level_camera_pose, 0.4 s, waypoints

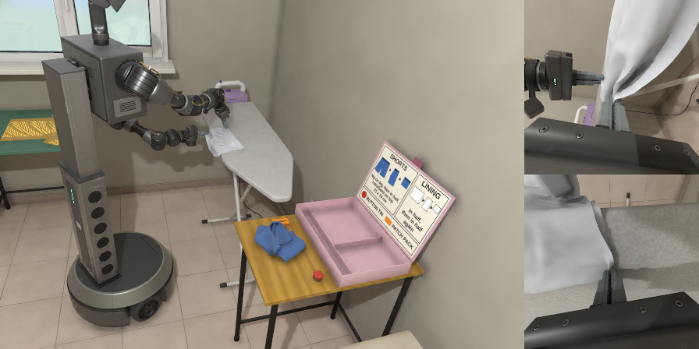R -126 953 2029, 27 95 15, -46 0 89, 3. L -228 976 1951, 81 10 58, -8 99 -6, 2. Base. Camera 1049, 5 53 85, 100 -9 0
R468738757527595515454500589003 L443744738581510558492599494002 B500500500

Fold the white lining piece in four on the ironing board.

R469739757527595514454500589005 L443745738581510558492599494000
